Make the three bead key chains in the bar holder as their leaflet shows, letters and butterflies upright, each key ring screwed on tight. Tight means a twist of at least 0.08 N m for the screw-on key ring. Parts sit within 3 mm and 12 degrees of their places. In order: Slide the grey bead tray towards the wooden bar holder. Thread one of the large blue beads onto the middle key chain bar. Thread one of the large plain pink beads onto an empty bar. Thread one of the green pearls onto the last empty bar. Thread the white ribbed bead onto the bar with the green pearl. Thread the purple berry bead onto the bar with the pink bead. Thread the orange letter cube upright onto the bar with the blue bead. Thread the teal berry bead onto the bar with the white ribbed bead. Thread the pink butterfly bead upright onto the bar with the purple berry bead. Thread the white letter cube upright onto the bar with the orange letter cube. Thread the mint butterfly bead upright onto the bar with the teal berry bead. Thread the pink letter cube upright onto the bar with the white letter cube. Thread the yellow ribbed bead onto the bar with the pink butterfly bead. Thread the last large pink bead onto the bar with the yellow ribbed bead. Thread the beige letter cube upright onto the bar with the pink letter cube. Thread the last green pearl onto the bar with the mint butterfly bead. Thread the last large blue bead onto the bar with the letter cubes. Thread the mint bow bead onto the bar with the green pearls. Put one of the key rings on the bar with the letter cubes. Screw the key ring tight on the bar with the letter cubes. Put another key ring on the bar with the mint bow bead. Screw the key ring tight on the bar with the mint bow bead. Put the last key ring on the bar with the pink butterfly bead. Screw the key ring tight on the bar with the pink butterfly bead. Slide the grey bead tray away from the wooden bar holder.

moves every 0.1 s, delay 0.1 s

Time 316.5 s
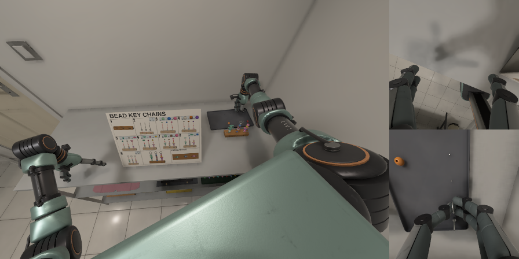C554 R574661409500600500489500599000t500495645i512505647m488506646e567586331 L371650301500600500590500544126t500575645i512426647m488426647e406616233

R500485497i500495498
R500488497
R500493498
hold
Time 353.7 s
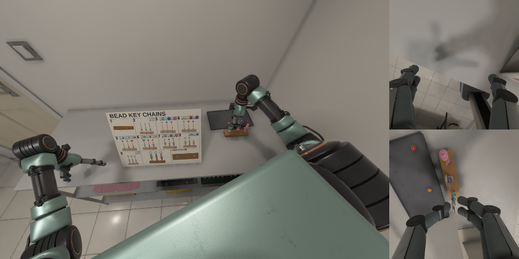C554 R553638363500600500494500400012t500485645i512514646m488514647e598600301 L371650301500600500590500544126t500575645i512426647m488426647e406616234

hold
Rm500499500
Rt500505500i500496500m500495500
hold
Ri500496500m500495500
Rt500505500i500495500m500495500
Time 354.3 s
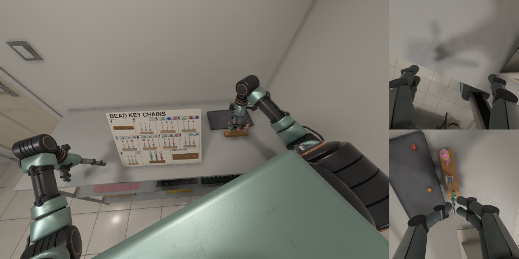C554 R553638363500600500494500400006t500488645i512512646m488511647e598601301 L371650301500600500590500544126t500575645i512426647m488426647e406616234

Rt500505500m500495500
Ri500495500m500496500
R500499499500508500500t500501500i500499500m500499500
R500499499500521500500t500508495i500494497m500493496
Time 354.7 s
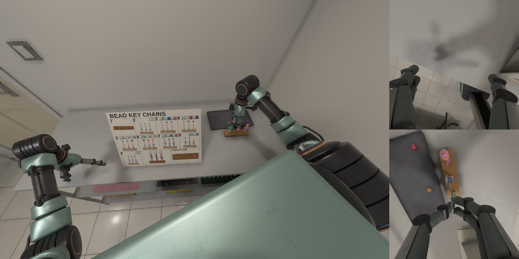C554 R553638363500600500494500400000t500493646i512507647m488506647e598601301 L371650301500600500590500544126t500575645i512426647m488426647e406616234

R499499499500535500500t500511494i500492496m500490495
R499499499500547500500t500511494m500490495
R499499499500552500500t500512494i500492496m500488495
R499499499500554500500t500515492i500490495m500486493
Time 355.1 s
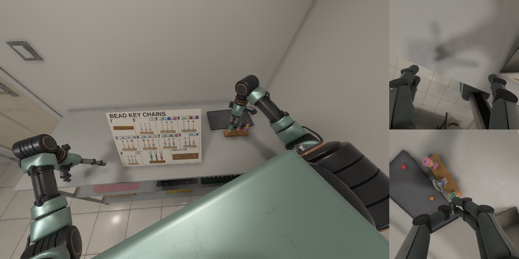C554 R552638363500600500448500415000t500495644i512504645m488505646e597601301 L371650301500600500590500544126t500575645i512426647m488426647e406616234

R499499499500554499500t500517490i500488494m500484492
R500499500500555499500t500520488i500487493m500483491
R499499500501555500500t500522486i500485492m500481490
R500498500501555500500t500524485i500484492m500479489
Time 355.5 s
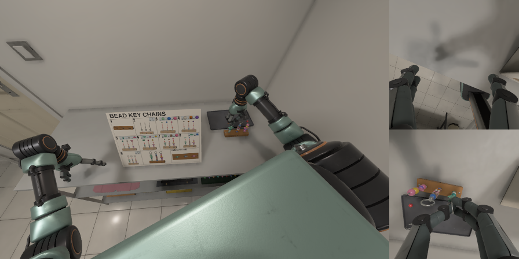C554 R552638364501600499402501478000t500495644i512503645m488505646e596602301 L371650301500600500590500544126t500575645i512426647m488426647e406616234

R500498500500553500500
R500499500500555501500
R500499500501554500500
R501499500501554500500
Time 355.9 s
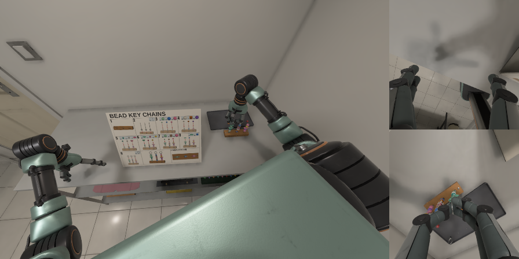C554 R552638364500600499418501557000t500495644i512503645m488505646e595602302 L371650301500600500590500544126t500575645i512426647m488426647e406616234

R500499500501547500500
R501499500500537500500
R501499500501529500500t500522487i500487493m500482490
R501499500501524500500t500517490i500491495m500485492
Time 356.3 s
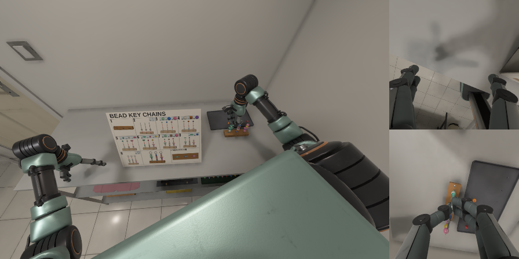C554 R552638364501600499473501596000t500495644i512503645m488505646e595602302 L371650301500600500590500544126t500575645i512426647m488426647e406616234

R501499499501522500500
R501499499501519500500t500519489i500491495m500483491
R500499499500512500500t500521488i500489495m500480490
R500499499500505501500t500523485i500488493m500478488
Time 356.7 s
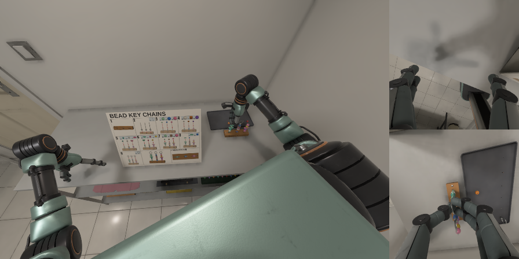C554 R553638365501600500506500600000t500495644i512502644m488506647e596602302 L371650301500600500590500544126t500575645i512426647m488426647e406616234

Rt500524484i500487493m500477487
hold
Rt500523486m500478488
Rt500512494i500494497m500489495
Rt500499500i500501500m500500501
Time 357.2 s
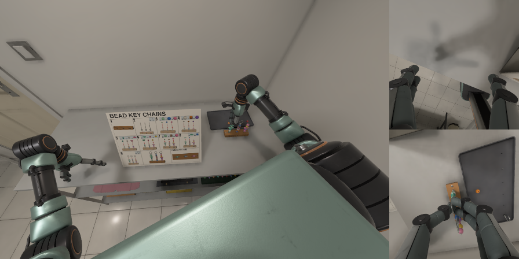C554 R553638364500600499510501600000t500495644i512502644m488506647e596601302 L371650301500600500590500544126t500575645i512426647m488426647e406616234

Rt500498500i500502500m500502500
Rt500497500i500503500m500503500
Rt500496500i500504500m500504499
Rt500493500i500507501m500506499
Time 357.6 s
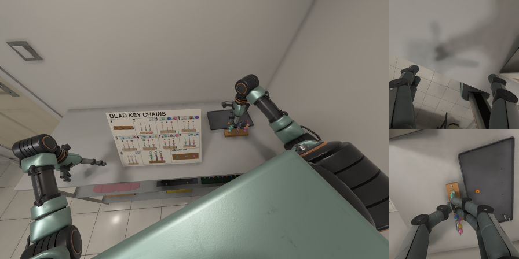C554 R553638365500600500510500599000t500493645i512503644m488508647e596601302 L371650301500600500590500544126t500575645i512426647m488426647e406616234

Ri500508502
Rt500496501i500507502
hold
Rt500499501i500503501
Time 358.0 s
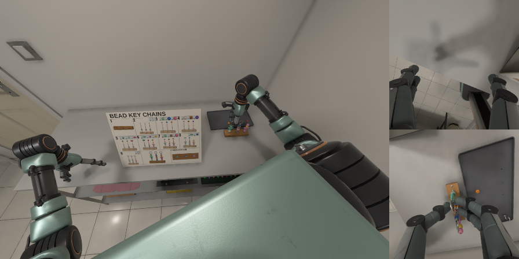C554 R553638365500600500510500599009t500486645i512511646m488513646e596601302 L371650301500600500590500544126t500575645i512426647m488426647e406616234

hold
hold
R500487499 L489499494
R500476500 L477499488
R501478505 L469500484
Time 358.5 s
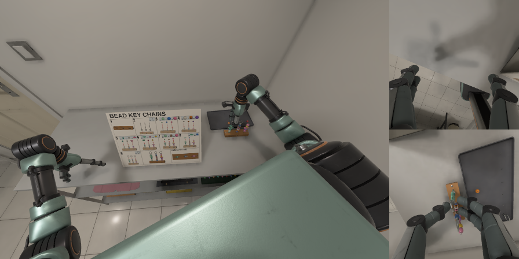C554 R552636364500600500510500599012t500485646i512514647m488514646e596600302 L369650300500600500590500544126t500575645i512426647m488426647e404615233

R501487512500499499500 L466500482
R503501527500495499500 L471500485
R505513541500492500500 L479499489
R506520546500490500500 L489499495
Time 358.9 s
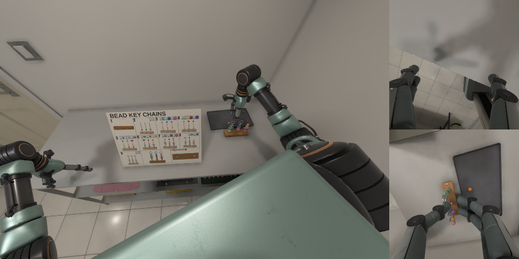C554 R553631372500600500507500600012t500485646i512514647m488514646e592600308 L356651294500600500590500544126t500575645i512426647m488426647e396611228

R506524547501489500500 L497499498
R506525546501489500500
R506525544501489500500
R505523539502491499500
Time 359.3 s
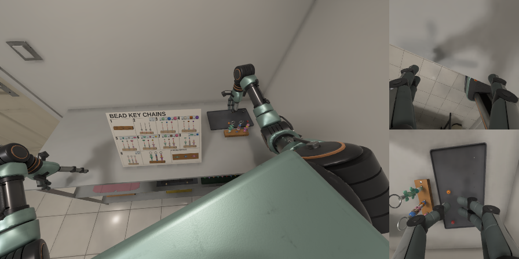C554 R556641392499600499492501600012t500485646i512514647m488514646e576601317 L353651292500600500590500544126t500575645i512426647m488426647e394610226

R505521535502493499500
R504517528502495499500
R503512521
R502507512501499499500
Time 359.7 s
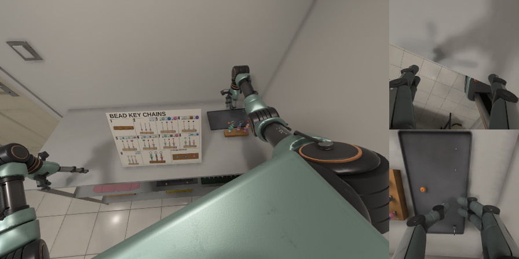C554 R558650407500600499481501598012t500485646i512514647m488514646e564593328 L353651292500600500590500544126t500575645i512426647m488426647e394610226

R501502504
R501500499501500500500
hold
hold
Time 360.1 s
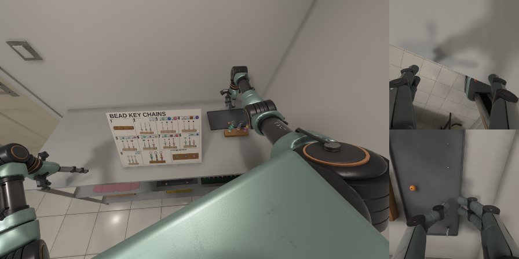C554 R558653411500600499480501598012t500485646i512514647m488514646e560588331 L353651292500600500590500544126t500575645i512426647m488426647e394610226

R501499499 B500494494
B500482481
B500471470
B500469468
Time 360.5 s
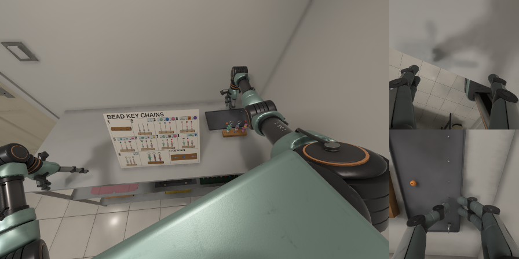C554 R559652411501600500480500598012t500485646i512514647m488514646e563588332 L354651293501600500590499544126t500575645i512426647m488426647e396610227

R506502501 B500479479
hold
hold
hold
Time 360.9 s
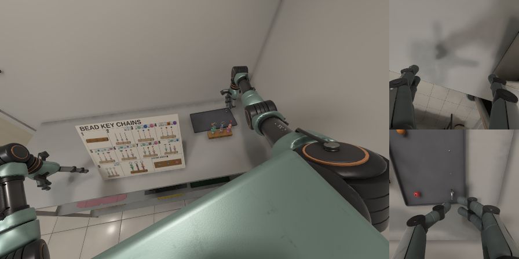C554 R557654410499600499480501598012t500485646i512514647m488514646e557588329 L351649291499600499590501544126t500575645i512426647m488426647e390610224

hold
hold
hold
hold
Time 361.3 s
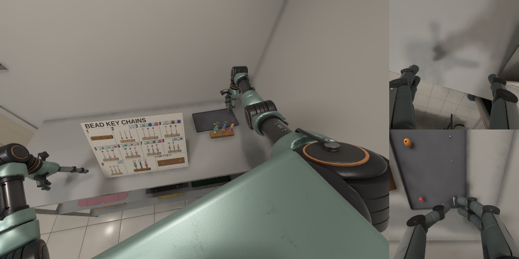C554 R559652411501600500480500598012t500485646i512514647m488514646e561588332 L353651292500600500590500544126t500575645i512426647m488426647e395610226

hold
hold
hold
R500497499
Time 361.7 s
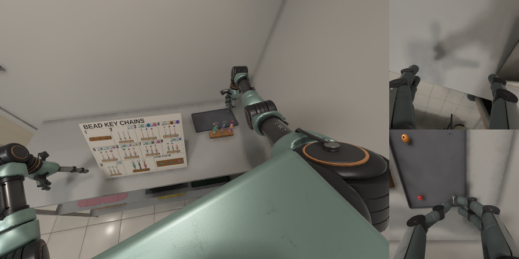C554 R558652411500600500480500598012t500485646i512514647m488514646e561588331 L353651292500600500590500544126t500575645i512426647m488426647e394610226

R499496499
R499500498
R499506498
R500505498
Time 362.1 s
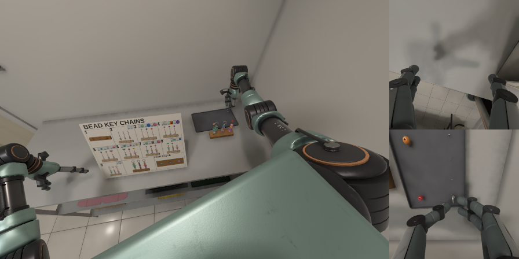C554 R558652411500600500480500598012t500485646i512514647m488514646e560589331 L353651292500600500590500544126t500575645i512426647m488426647e394610226

R500501498
hold
hold
R501508499
